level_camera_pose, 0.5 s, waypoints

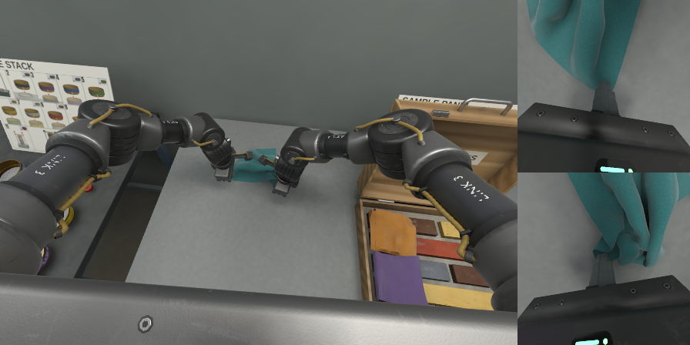R 79 762 431, -5 97 22, 33 -19 92, 0. L -101 763 482, 11 98 19, -13 21 -97, 0. Base. Head 4 57. Camera 778, 0 84 54, 100 0 0
R520691358495597522533481592000 L475691371511598519487521403000 B500500500 E500500

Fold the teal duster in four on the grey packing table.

R522692351495598521525481595000 L471692362510598518487520403000 B500500501 E501501
